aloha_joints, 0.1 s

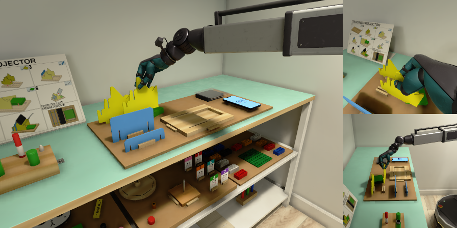R joints 13 84 209 34 -42 1, 872 -82 925, 24 52 -82, 94 -34 5, 0, tips 15 39 121, 20 55 121, 4 53 122, -12 51 120, -28 51 107. Torso joints 642. Base. Camera 351 541 1147, 48 -78 -39, -86 -51 -3
[0.235, 1.474, 0.209, 0.591, -0.735, 0.018, 0.00, 0.015, 0.039, 0.121, 0.020, 0.055, 0.121, 0.004, 0.053, 0.122, -0.012, 0.051, 0.120, -0.028, 0.051, 0.107, 0.642, 0.000, 0.000, 0.000]

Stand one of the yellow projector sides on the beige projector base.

[0.320, 1.474, 0.196, 0.670, -0.796, -0.116, 0.00, 0.016, 0.051, 0.117, 0.020, 0.049, 0.119, 0.004, 0.051, 0.121, -0.012, 0.050, 0.119, -0.028, 0.052, 0.107, 0.642, 0.000, 0.000, 0.000]
